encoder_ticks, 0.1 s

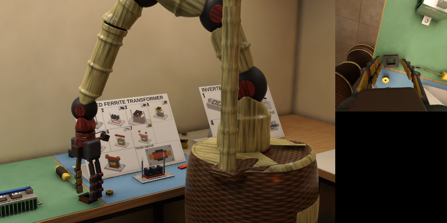R joints -29 21 40 96 0 22 -60, 467 248 835, 0 0 -100, 100 -1 0, 67. Torso joints 266. Base. Camera -587 1155 1420, 60 -76 -23, -78 -62 0
1713,2285,2502,3143,2051,2304,1365,67,266,0,0,2048

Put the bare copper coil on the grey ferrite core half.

1713,2295,2505,3137,2050,2297,1365,48,266,0,0,2048
